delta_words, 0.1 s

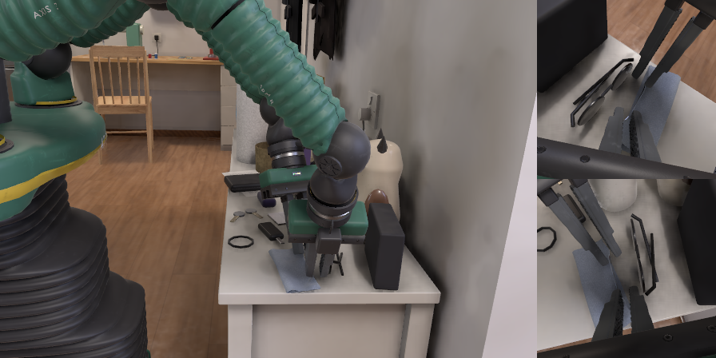R 90 372 680, -2 88 47, 100 1 2, 12. L 74 371 753, 19 88 -42, -91 0 -42, 12. Base. Camera 397, 1 31 95, 100 -3 0

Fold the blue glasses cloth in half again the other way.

R left 3 up 10 tipaway 0 L left 3 up 11 near 1 tipaway 0
